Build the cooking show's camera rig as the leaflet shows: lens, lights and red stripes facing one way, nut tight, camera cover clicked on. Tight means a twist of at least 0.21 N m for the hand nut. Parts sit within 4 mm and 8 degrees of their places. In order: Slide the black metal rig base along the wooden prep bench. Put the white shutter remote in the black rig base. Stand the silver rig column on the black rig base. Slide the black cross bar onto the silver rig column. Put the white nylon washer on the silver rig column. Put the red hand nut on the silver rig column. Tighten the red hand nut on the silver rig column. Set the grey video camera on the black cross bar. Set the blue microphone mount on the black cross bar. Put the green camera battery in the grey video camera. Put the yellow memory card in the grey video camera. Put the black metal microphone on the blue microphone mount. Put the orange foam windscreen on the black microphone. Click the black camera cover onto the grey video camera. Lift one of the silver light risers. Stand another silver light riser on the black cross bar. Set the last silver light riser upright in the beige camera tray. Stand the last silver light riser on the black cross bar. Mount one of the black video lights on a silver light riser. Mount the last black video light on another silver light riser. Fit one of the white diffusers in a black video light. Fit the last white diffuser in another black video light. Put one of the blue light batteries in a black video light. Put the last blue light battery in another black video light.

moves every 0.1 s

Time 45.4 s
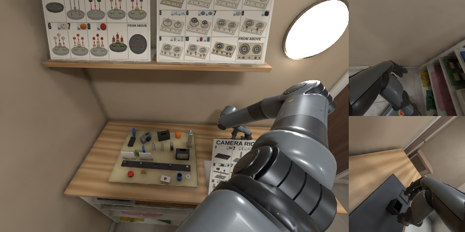C542 R601663374501597475600499500049t517512624i527583626m506571622r487540566e589553321 L409733217542560568581441503096t517513622i529394623m506393625r482393621e466622169 E460542

Rt500476498i502522498m500472459
Rt500482497m500485465
Rm500494479
Rm500499492
Rm500500497
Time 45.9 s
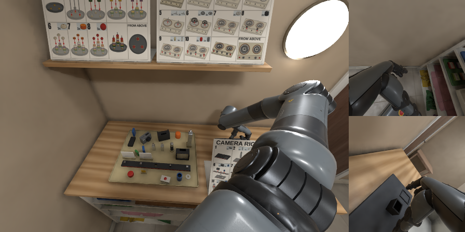C542 R601663374501597475600499500071t517487622i529605624m506544577r487540566e589553321 L409733217542560568581441503096t517513622i529394623m506393625r482393621e466622169 E460542

R499500500500499500500t501503501i500498501m500500498
R492499500500497500500t500508502i499492501
R483499499499494500500t500511502i499489501
R473499499498491500500t500511501i499488500
R464498499498488500500t500512500i499489500
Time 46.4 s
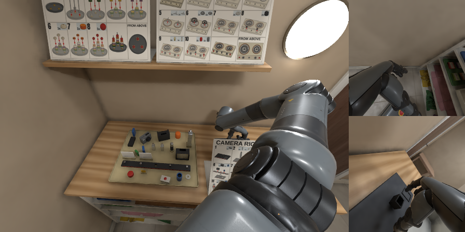C542 R595663373503597474600499509055t517498624i528593625m506544575r487540566e588553321 L409733217542560568581441503096t517513622i529394623m506393625r482393621e466622169 E460542

R455498498498485500500t500510500i499489500
R449498496497483500500t500510500i499488500
R447499493497483499500t500511500i499489500
R446498491497483499500t500510500i499490500
R447499488497482499500t500509500i500495500
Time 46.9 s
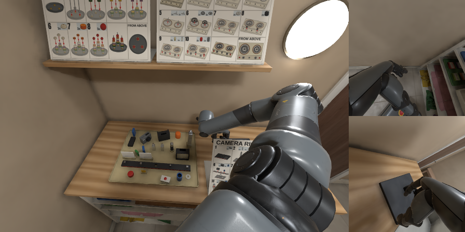C542 R568662371513595472592499539030t517514624i526576625m506544575r487540566e585557324 L409733217542560568581441503096t517513622i529394623m506393625r482393621e466622169 E460542

R448498486497482499500t500499499i500496499e488511509
R449498482497483499500t501512498i499484496m500500498r500500498
R449498480498484499500t499500500i500499500m500499500r500500501
R450499477498484499500t500502500i500500501m500500501r500500501
R452499475498484498500i501508502m500500501r500500501
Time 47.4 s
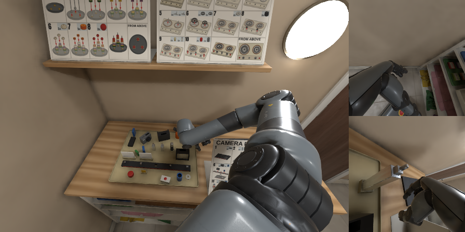C542 R540661361525593473575499566020t517520623i526569624m506543575r487540567e578565328 L409733217542560568581441503096t517513622i529394623m506393625r482393621e466622169 E460542

R453499473498485498500
R454499471498486498500t500501500
R455499470498486499500e475520508
R456500468498486499500e472520507
R457501467498486498500e470523505
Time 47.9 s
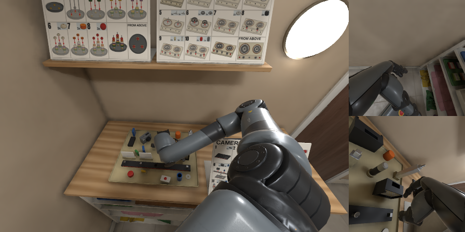C542 R514661346535591479553499585022t517520623i526573625m506544575r487540567e566577332 L409732217542560568581441503096t517513622i529394623m506393625r482393621e466622169 E460542

R458504467499486498500e464519506
R460509467499487498500e456511508
R463513469499488498500e451503509
R470516474499490499500e454499507
R477516481499493499500e462499503 L500500500
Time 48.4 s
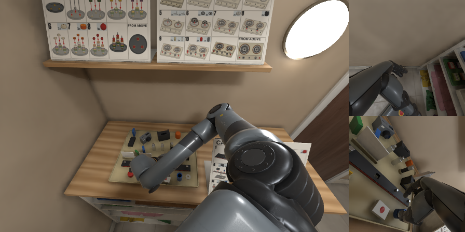C542 R494666329543589487532499595022t517520623i526573625m506544575r487540567e542583336 L409733217542560568581441503096t517513622i529394623m506393625r482393621e467622169 E460542

R486512487499496499500e475502500
R492508493500497500500
R497505496
R498502498
hold
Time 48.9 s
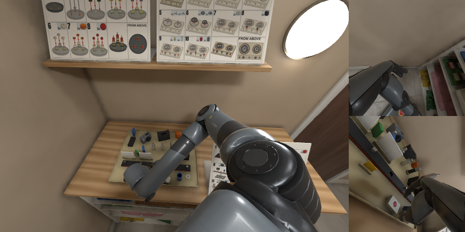C542 R489670325544589489527499596022t517520623i526573625m506544575r487540567e534584336 L409732217542560568581441503096t517513622i529394623m506393625r482393621e466622169 E460542

R499501500
hold
hold
hold
R499503500
R498508500499500499500
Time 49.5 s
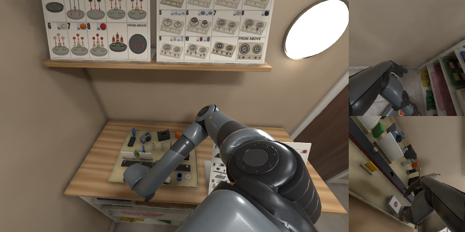C542 R488671325544589488527499596022t517520623i526573625m506544575r487540567e534585336 L409732217542560568581441503096t517513622i529394623m506393625r482393621e466622169 E460542

R497512501
R498515501500500499500
R499513500
R500510500
R500507502
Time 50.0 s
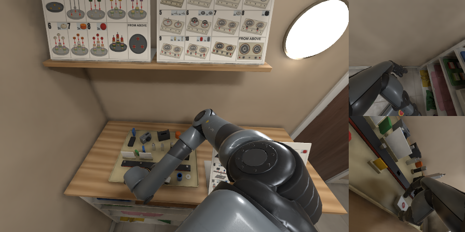C542 R488677326546588488527499596022t517520623i526573625m506544575r487540567e532588334 L409732217542560568581441503096t517513622i529394623m506393625r482393621e467622169 E460542

R501505503
R502505502
R503505502t503503501i500497500
Rt503505501i500495500
R503505501t503506500i499495500
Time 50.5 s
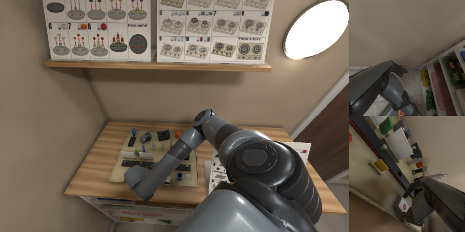C542 R487678327545588487527500596022t514519624i526570625m506544575r487540567e532588334 L409733217542560568581441502096t517513622i529394623m506393625r482393621e467622169 E460542

Rt503507500i499495500
Rt503508500i499495500
Ri500495500
Rt504508500i500494500
Rt504509500i499494500
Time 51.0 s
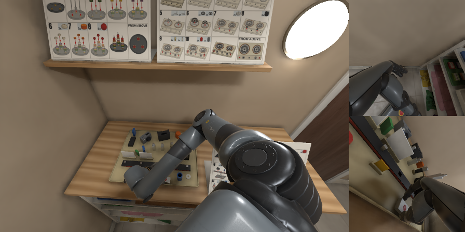C542 R487678327545588487527501596017t513520624i525563625m506544575r487540567e532588334 L409733217542560568581441502096t517513622i529394623m506393625r482393621e467622169 E460542

Rt504510500i499494500
Rt504506499i500497499
Rt505512497i500493497m500500499r500500499
Rt505519495i499487494m500500497r500500497
Rt505517497i499491497
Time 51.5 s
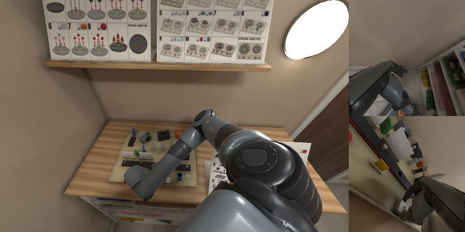C542 R487679327545588487527500596012t513523623i524558624m506544574r487540566e532588334 L409733217542560568581441502096t517513622i529394623m506393625r482393621e467622169 E460542

Rt505513498m500500497r500500497
Rt505514498i499491497m500500497r500500497
R502502500i499489496m500500497r500500497
R502500500t506515497m500500497
R502498500t506515497i499487495m500500497r500501498
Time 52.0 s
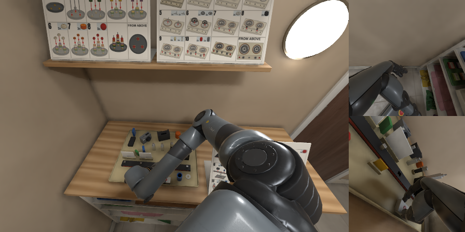C542 R487678327545588487527500596008t513527623i524557624m506544569r487540561e532588334 L409733217542560568581441503096t517513622i529394623m506393625r482393621e467622169 E460542

R502496500t505515497i499486495m500500497r500501498
R501494500t504517496r500501498
R500493500t504514497i499489496m500500498r500501498
Rt503509497m500501498r500501498
Rt502499500i500501500
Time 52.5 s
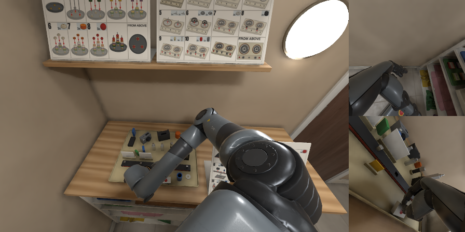C542 R488676327545588488527500596000t516538621i524549622m506544565r487542558e533587335 L409732217542560568581441503096t517513622i529394623m506393625r482393621e466622169 E460542

Ri500501501m500500501r500500501
Rt501498501i500501501m500499503r500499503
Rt501501500i500499500
Rt500500502i500502502m500500509r500499508
Ri500502502r500499507
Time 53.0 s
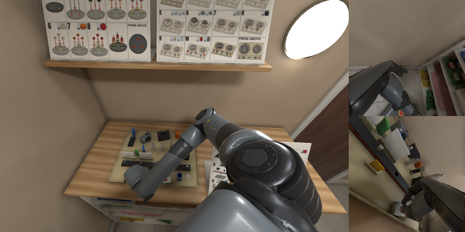C542 R488676327545588488527499596000t517536622i524550623m506543569r487541562e533587334 L409732217542560568581441503096t517513622i529394623m506393625r482393621e467622169 E460542

Rt500501502i500501502
Rt500503501i500499501
R501500499501499500500t500495500i501510500
R502499498502496501500t500489500i502516500
R503499496503492502500t500483500i502520500e501495502
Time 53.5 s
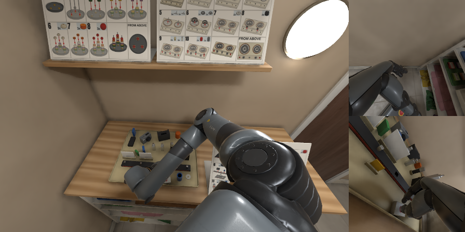C542 R488676326545589490524498597002t517533624i525559625m506544575r487540567e533587334 L409732217542560568581441503096t517513622i529394623m506393625r482393621e467622169 E460542

R504499494505488503500t500486500i501515500
R505499493506487503500
R505499494506488502500
R503499497504492501500
R501500499502496501500
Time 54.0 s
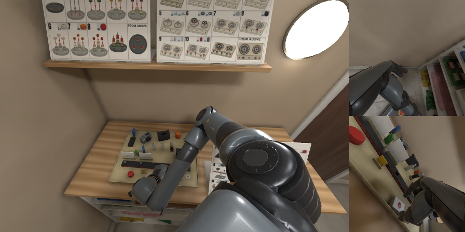C542 R490675324542590507505490599023t517519624i526573625m506544575r487540567e534586335 L409733217542560568581441503096t517513622i529394623m506393625r482393621e466622169 E460542

R500500500
hold
R500499500
hold
hold
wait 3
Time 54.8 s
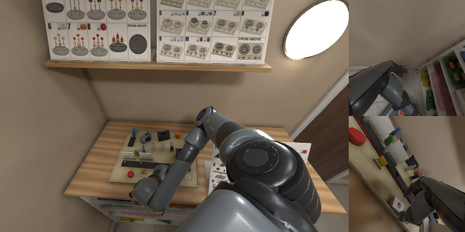C542 R490675324541591509503489599023t517519624i526573625m506544575r487540567e534586335 L409733217542560568581441503096t517513622i529394623m506393625r482393621e466622169 E460542

R500501500499501500500
R500504501498503499500
R501505501498504499500
R500505500
R500505500
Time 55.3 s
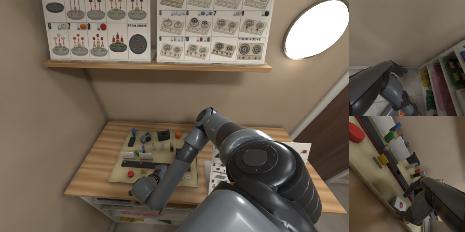C542 R490677324542590505507491599023t517519624i526573625m506544575r487540567e534587334 L409733217542560568581441503096t517513622i529394623m506393625r482393621e466622169 E460542

R500504500
R500503500
R500502500
R500500500
hold
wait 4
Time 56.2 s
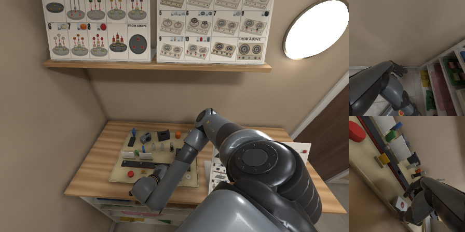C542 R490678325542590505507491599023t516519624i526573625m506544575r487540567e534587334 L409733217542560568581441503096t517513622i529394623m506393625r482393621e466622169 E460542

R500499500t501499500
R500498501501500500500
R500498503
R500499504
R500501504t500501500
